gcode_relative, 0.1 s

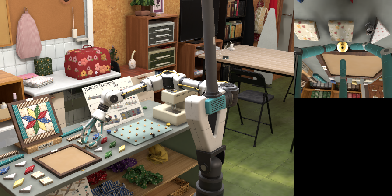R 677 265 800, 6 54 -84, -88 43 22, 38, tips 0 -25 199, 22 13 200, -22 12 199. Base. Camera -893 1388 1717, 66 -68 -32, -71 -70 1

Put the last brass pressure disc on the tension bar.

G91 G1 X0.3 Y3.0 Z-3.7 A0.0 B0.0 C0.0 S37.8
